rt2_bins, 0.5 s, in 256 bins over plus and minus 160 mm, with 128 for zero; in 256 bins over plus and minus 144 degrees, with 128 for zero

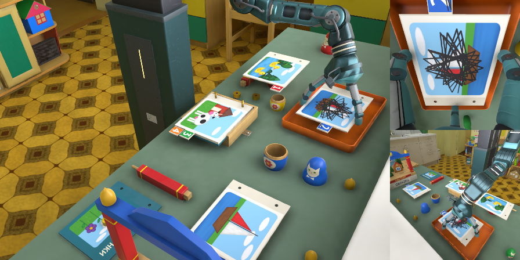R 53 -545 48, 0 0 -100, 55 83 0, 148, tips 0 -94 147, 80 46 147, -81 47 147. Base. Camera -853 -760 670, 60 50 -63, 60 -80 -7

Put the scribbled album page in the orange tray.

0 136 128 110 128 128 128 0 128 128 127 128 128 128 128 128 128 128 128 128
